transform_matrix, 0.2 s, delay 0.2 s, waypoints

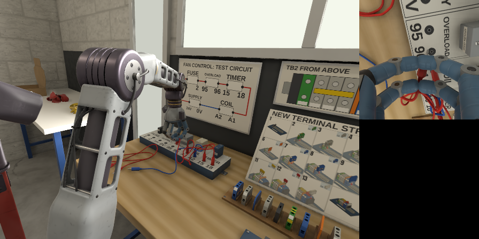R 803 184 900, 2 -8 -100, 99 -14 3, 0, tips 18 -6 131, 18 5 132, -18 6 130, -18 -8 132. Base. Camera 247 -312 1246, 72 62 -32, 66 -75 5
matrix: 0.142 0.990 0.015 0.803 0.987 -0.141 -0.077 0.184 -0.074 0.026 -0.997 0.900; gripper: 0.000; thumb: 0.018 -0.006 0.131; index: 0.018 0.005 0.132; middle: -0.018 0.006 0.130; ring: -0.018 -0.008 0.132
base: 0.000 0.000 0.000

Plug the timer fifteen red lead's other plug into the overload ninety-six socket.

matrix: -0.046 0.998 0.043 0.803 0.973 0.054 -0.225 0.186 -0.227 0.031 -0.973 0.901; gripper: 0.001; thumb: 0.018 0.004 0.125; index: 0.018 -0.011 0.122; middle: -0.018 -0.005 0.123; ring: -0.018 0.005 0.123
